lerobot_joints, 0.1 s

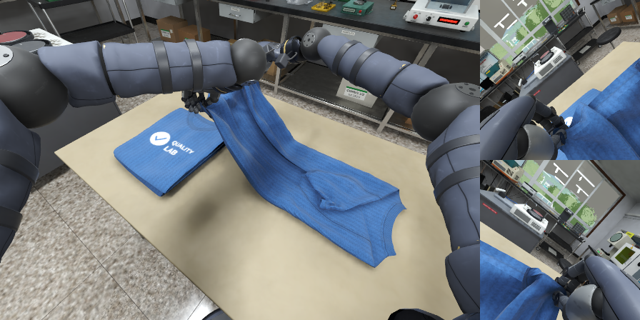R joints 91 31 -89 56 118 -32 -32, 775 -128 217, 33 30 -90, 67 60 44, 0, tips 18 51 119, 24 59 126, 4 55 125, -13 51 122, -28 52 109. L joints 103 4 -99 81 58 -107 112, 611 25 219, 18 17 -97, -72 -65 -25, 0, tips 18 -53 118, 22 -63 127, 4 -56 125, -13 -50 122, -28 -52 109. Torso joints 637. Base. Head -7 49. Camera 128 -10 546, 66 -8 -75, -12 -99 0
{"right_j1.pos": 90.5, "right_j2.pos": 30.7, "right_j3.pos": -89.3, "right_j4.pos": 56.4, "right_j5.pos": 118.4, "right_j6.pos": -31.8, "right_j7.pos": -32.1, "right_grip.pos": 0, "right_thumb_x.pos": 17.9, "right_thumb_y.pos": 50.7, "right_thumb_z.pos": 119.2, "right_index_x.pos": 23.6, "right_index_y.pos": 58.8, "right_index_z.pos": 125.9, "right_middle_x.pos": 4.1, "right_middle_y.pos": 54.8, "right_middle_z.pos": 124.7, "right_ring_x.pos": -12.5, "right_ring_y.pos": 50.5, "right_ring_z.pos": 122.0, "right_little_x.pos": -27.6, "right_little_y.pos": 52.4, "right_little_z.pos": 109.1, "left_j1.pos": 103.3, "left_j2.pos": 4.3, "left_j3.pos": -99.4, "left_j4.pos": 81.3, "left_j5.pos": 58.0, "left_j6.pos": -106.7, "left_j7.pos": 112.4, "left_grip.pos": 0, "left_thumb_x.pos": 17.6, "left_thumb_y.pos": -52.8, "left_thumb_z.pos": 118.4, "left_index_x.pos": 22.0, "left_index_y.pos": -63.1, "left_index_z.pos": 127.0, "left_middle_x.pos": 4.2, "left_middle_y.pos": -55.9, "left_middle_z.pos": 125.2, "left_ring_x.pos": -12.6, "left_ring_y.pos": -50.4, "left_ring_z.pos": 122.0, "left_little_x.pos": -27.6, "left_little_y.pos": -52.3, "left_little_z.pos": 108.9, "t1.pos": 636.8, "forward.pos": 0.0, "left.pos": 0.0, "turn_left.pos": 0.0, "pan.pos": -6.9, "tilt.pos": 48.7}

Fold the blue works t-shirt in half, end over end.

{"right_j1.pos": 91.3, "right_j2.pos": 29.4, "right_j3.pos": -87.6, "right_j4.pos": 54.9, "right_j5.pos": 118.3, "right_j6.pos": -31.9, "right_j7.pos": -32.4, "right_grip.pos": 0, "right_thumb_x.pos": 20.4, "right_thumb_y.pos": 75.6, "right_thumb_z.pos": 103.4, "right_index_x.pos": 19.0, "right_index_y.pos": 33.1, "right_index_z.pos": 113.9, "right_middle_x.pos": 4.3, "right_middle_y.pos": 45.5, "right_middle_z.pos": 119.9, "right_ring_x.pos": -12.5, "right_ring_y.pos": 50.4, "right_ring_z.pos": 122.0, "right_little_x.pos": -27.5, "right_little_y.pos": 52.4, "right_little_z.pos": 109.1, "left_j1.pos": 105.1, "left_j2.pos": 5.2, "left_j3.pos": -98.5, "left_j4.pos": 80.3, "left_j5.pos": 58.0, "left_j6.pos": -106.9, "left_j7.pos": 109.7, "left_grip.pos": 0, "left_thumb_x.pos": 20.3, "left_thumb_y.pos": -75.4, "left_thumb_z.pos": 104.1, "left_index_x.pos": 19.5, "left_index_y.pos": -33.2, "left_index_z.pos": 113.9, "left_middle_x.pos": 4.9, "left_middle_y.pos": -44.6, "left_middle_z.pos": 119.3, "left_ring_x.pos": -12.6, "left_ring_y.pos": -50.4, "left_ring_z.pos": 122.0, "left_little_x.pos": -27.5, "left_little_y.pos": -52.2, "left_little_z.pos": 108.9, "t1.pos": 636.9, "forward.pos": 0.0, "left.pos": 0.0, "turn_left.pos": 0.0, "pan.pos": -6.8, "tilt.pos": 48.7}
